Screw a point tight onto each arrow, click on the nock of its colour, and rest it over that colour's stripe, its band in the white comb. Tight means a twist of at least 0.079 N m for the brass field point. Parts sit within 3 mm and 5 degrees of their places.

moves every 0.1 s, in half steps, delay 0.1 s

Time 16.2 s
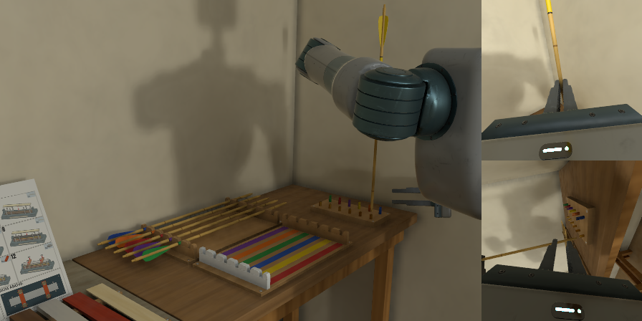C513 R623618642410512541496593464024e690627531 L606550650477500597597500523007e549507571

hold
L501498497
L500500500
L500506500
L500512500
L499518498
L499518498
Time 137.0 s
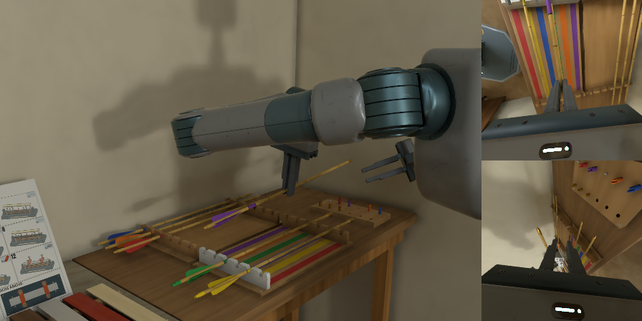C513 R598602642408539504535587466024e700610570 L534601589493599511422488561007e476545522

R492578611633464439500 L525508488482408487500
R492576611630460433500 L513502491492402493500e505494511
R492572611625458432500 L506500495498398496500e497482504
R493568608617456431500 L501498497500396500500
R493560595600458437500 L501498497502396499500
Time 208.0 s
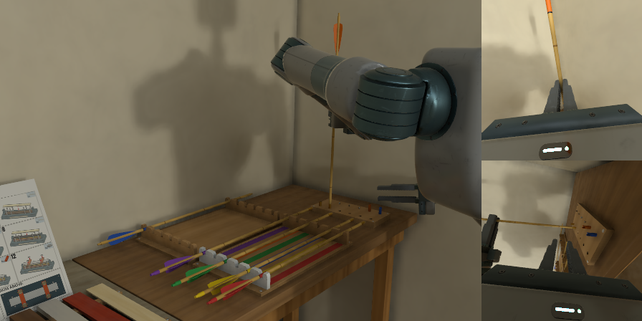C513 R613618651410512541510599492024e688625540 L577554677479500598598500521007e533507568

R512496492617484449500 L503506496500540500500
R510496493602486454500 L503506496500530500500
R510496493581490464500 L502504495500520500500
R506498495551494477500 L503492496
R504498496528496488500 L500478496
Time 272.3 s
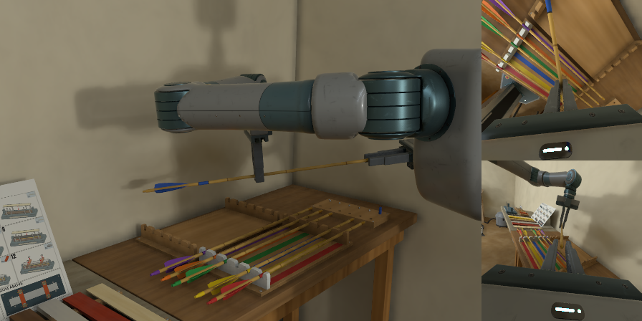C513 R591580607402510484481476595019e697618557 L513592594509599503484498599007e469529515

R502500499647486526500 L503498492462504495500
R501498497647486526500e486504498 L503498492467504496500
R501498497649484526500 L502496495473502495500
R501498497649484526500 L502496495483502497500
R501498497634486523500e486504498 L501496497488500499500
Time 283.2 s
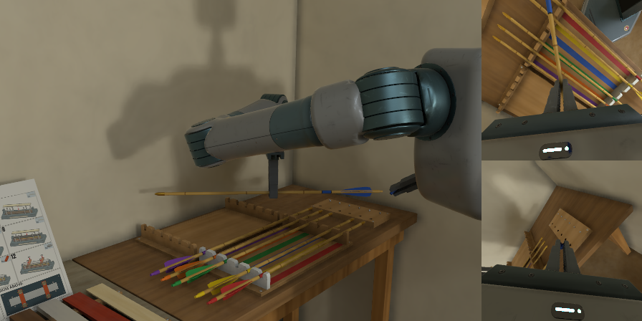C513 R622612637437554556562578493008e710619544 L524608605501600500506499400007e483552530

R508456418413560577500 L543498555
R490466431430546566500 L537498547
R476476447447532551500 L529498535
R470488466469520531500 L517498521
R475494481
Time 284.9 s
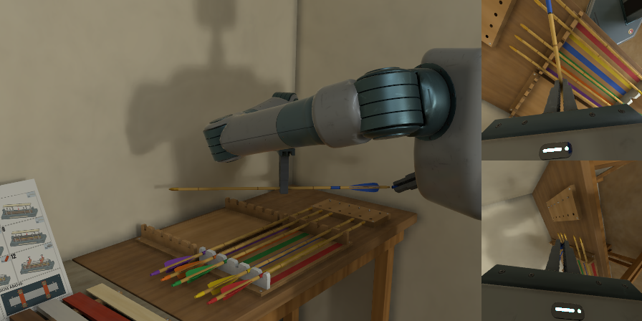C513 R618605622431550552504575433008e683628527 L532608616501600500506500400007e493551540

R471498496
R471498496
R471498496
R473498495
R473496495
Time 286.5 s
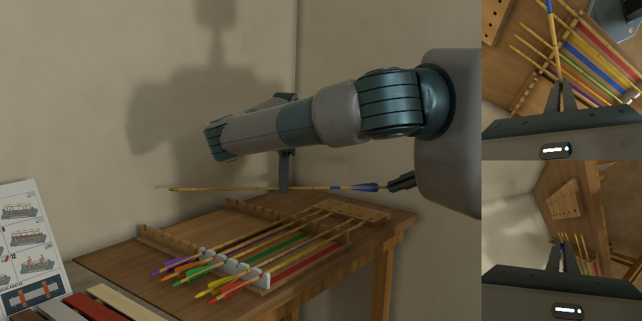C513 R614605622431550552504575433008e679628527 L532608616500600500506500400007e493551541

hold
R506500499500500500516
hold
hold
hold
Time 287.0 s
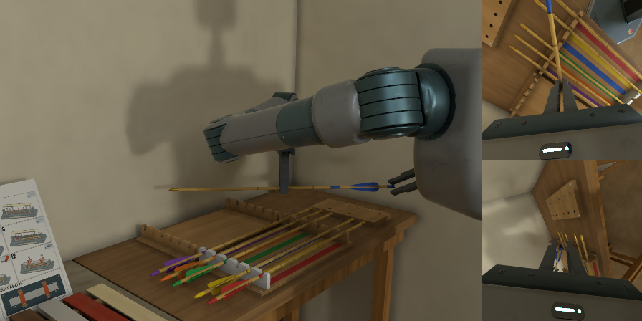C513 R615605622431550552504574433024e680628527 L532608616501600500506500400007e493551541

R504498498 L499498498
R515498499 L487498497
R533498499 L475498495500502500500e489492492
R550498502 L467496487500506500500e481490485
R559498502 L468494476500514500500
R547498501 L489490454500532500500
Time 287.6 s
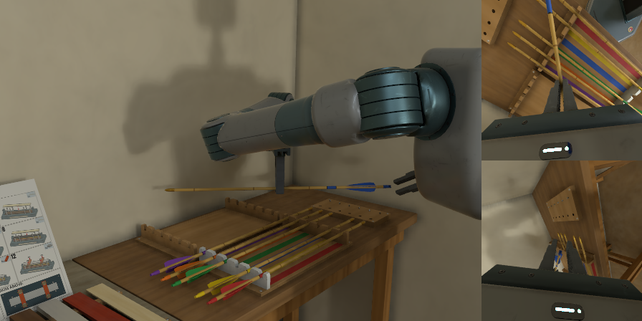C513 R621605622431550552504574433024e684628526 L528608615501600500505500400007e491550539

L515486432500552500500
R511498499 L541482406500574500500
R504498498 L555480390500590500500
L556478392498600501500
L550482404498604501500e477486476
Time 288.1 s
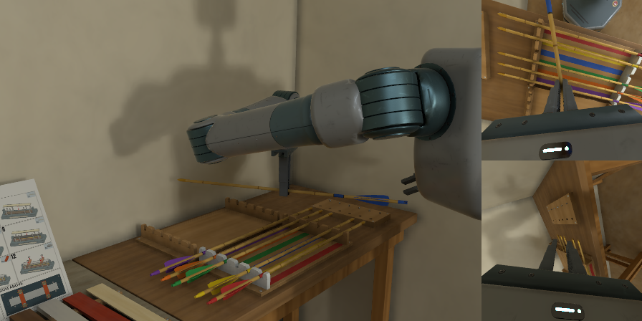C513 R625605623431550552504575433024e688628526 L532605599501600500461501408007e484550531

L537486430497606499500
L523490455497606499500
L510498475497606499500
L500506482499604503500
L488520479500604504500
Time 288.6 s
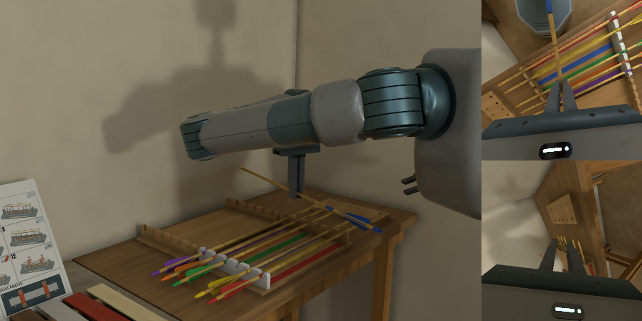C513 R625605623431550552504574433024e688628526 L538603588501600499412500453007e480547527

L474538470502604508500
L461560457504604512500
L451578446504602513500e465512439
L447592442505594515500
L450596444504584516500
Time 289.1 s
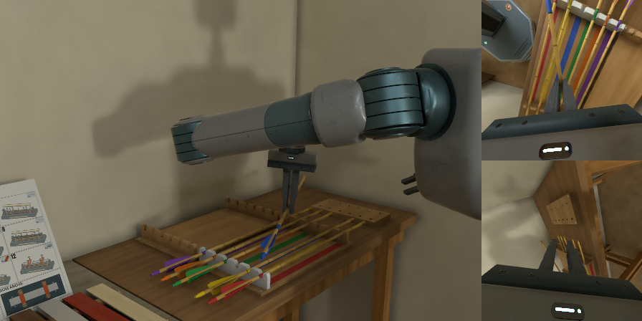C513 R625605623431550552504574433024e688628526 L532614581494600503405493531007e476548521

L462594454504566512500
L473584469502548508500
L487560482
L494534492502512504500
hold
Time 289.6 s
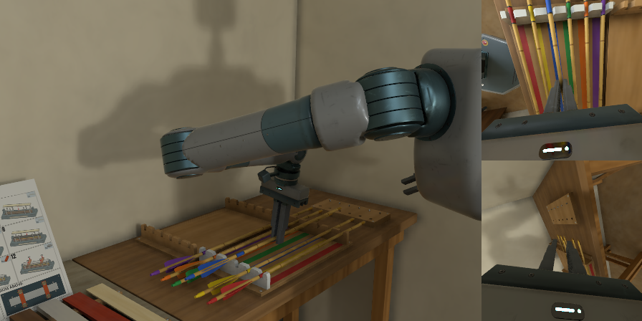C513 R625605623431550552504574433024e688628526 L525631574489599508425487565007e472554510

hold
L502500499500500500500
hold
L502498499
hold
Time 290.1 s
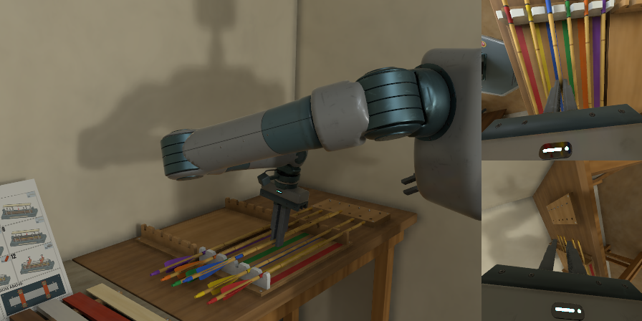C513 R625605623431550552504575433024e688628526 L524632574489599508426486565007e472554509

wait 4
L504500498502502499500
L504506498
L504518498
L502528499
L502528499
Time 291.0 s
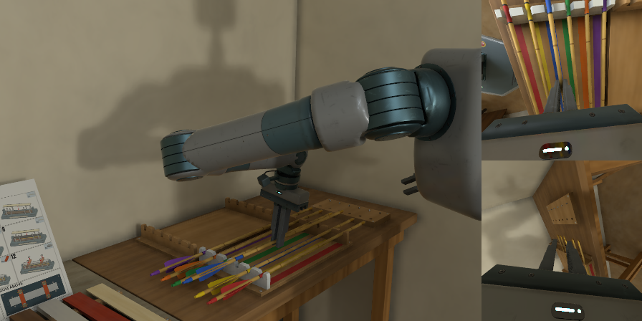C513 R625605623431550552504574433024e688628526 L525633574489599509426486566007e472555509

L502520499
L502512499
L501506497500502500515
hold
hold
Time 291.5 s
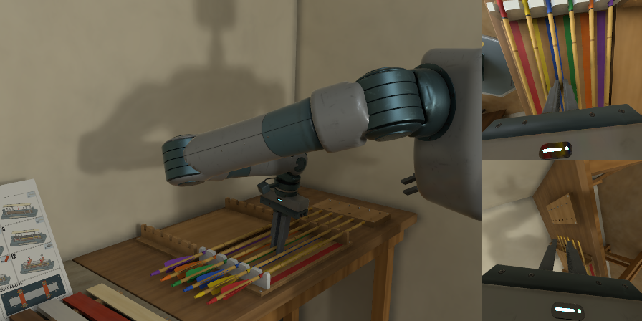C513 R625605623431550552504574433024e688628526 L525638574489599509426486566023e473557509

hold
L502496499
L502484499
L504470498
L503450496
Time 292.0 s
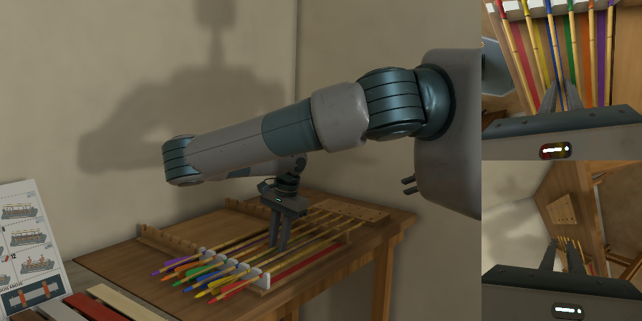C513 R625605623431550552504574433024e688628526 L525637574489599509426486566022e472557509

L502432490497500504500
L494420483492500506500
L482410473487500511500e491444518
L468394458479500517500
L456378448475500521500
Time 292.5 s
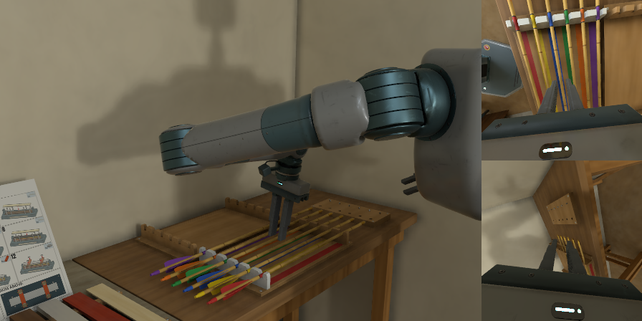C513 R625605623431550552504575433024e688628526 L524624572487599506427486567022e471551510

L455372444474500524500e495394529
L458380447473500522500e494374528
L468408458479500517500e498382523
L479438470484498512500e503416519
L488466484e503456510
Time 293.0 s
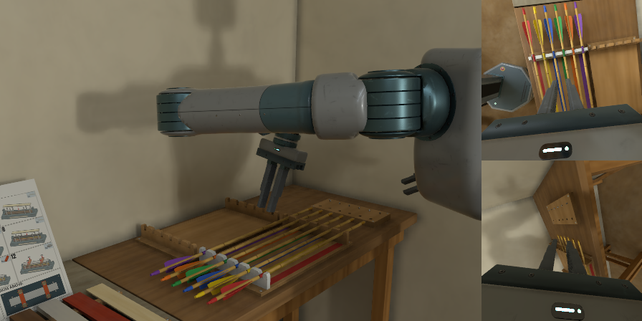C513 R625605623431550552504575433024e688628526 L516601562473596491429486569022e469530514

Le504478509
hold
hold
hold
hold
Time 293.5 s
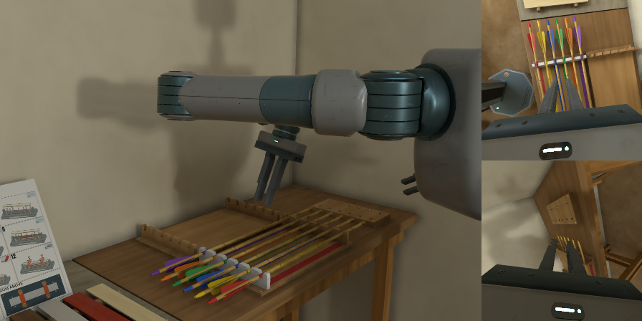C513 R625605623431550552504574433024e688628526 L514597560470594487429487569022e469524515

hold
hold
hold
hold
hold
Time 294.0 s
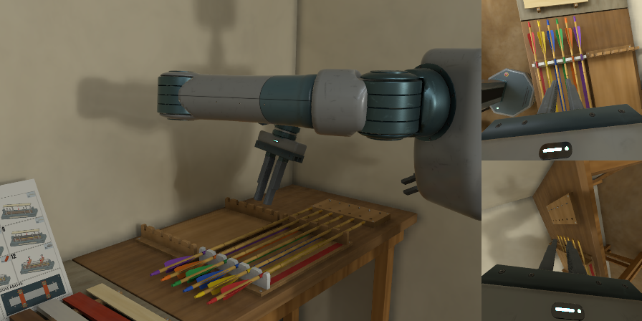C513 R625605623431550552504574433024e688628526 L514597560470594487429487569022e469523515

hold
hold
hold
hold
hold
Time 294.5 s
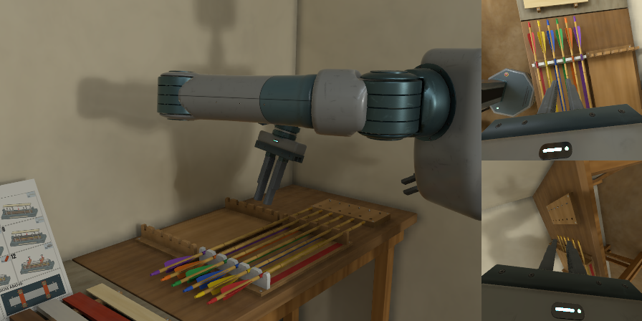C513 R625605623431550552504574433024e688628526 L514597560470594487429487569022e469524515

done
